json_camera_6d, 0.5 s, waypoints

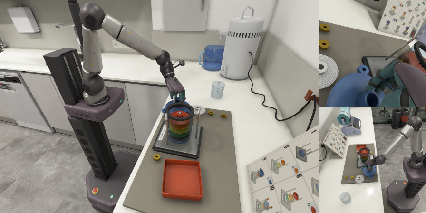R 97 -25 847, 6 83 55, 49 46 -74, 24, tips 14 25 124, 24 64 125, 6 65 125, -10 43 56, -22 42 51. Base. Camera 567, -5 -82 -57
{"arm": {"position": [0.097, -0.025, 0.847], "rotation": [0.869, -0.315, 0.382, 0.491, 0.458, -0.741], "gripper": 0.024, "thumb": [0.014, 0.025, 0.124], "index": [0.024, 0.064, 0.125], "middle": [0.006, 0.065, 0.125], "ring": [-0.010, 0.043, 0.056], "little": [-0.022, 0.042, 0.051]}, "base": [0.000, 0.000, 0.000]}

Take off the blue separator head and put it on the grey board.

{"arm": {"position": [0.098, 0.012, 0.874], "rotation": [0.869, -0.317, 0.381, 0.492, 0.458, -0.741], "gripper": 0.009, "thumb": [0.015, 0.045, 0.118], "index": [0.022, 0.055, 0.123], "middle": [0.005, 0.055, 0.122], "ring": [-0.011, 0.043, 0.055], "little": [-0.021, 0.041, 0.051]}, "base": [0.000, 0.000, 0.000]}
